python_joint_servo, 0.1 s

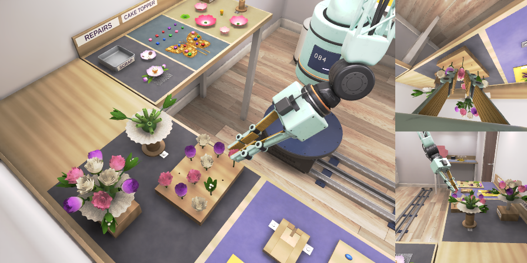R joints -16 44 113 83 -37 -33, 892 30 111, 53 -48 -70, 67 74 0, 22. Torso joints 150. Camera 1332 248 778, -49 -41 -77, -64 77 -1
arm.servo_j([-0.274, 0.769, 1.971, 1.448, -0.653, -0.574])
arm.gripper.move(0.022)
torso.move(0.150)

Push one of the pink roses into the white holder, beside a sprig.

arm.servo_j([-0.270, 0.707, 2.012, 1.399, -0.692, -0.554])
arm.gripper.move(0.017)
